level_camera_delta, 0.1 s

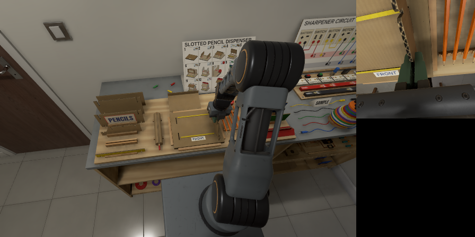R 185 662 466, -3 100 0, 99 3 14, 3. Base. Head -8 55. Camera 753, 0 82 57, 100 0 0

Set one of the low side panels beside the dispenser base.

R498503500500500497497 B500500500 E500500
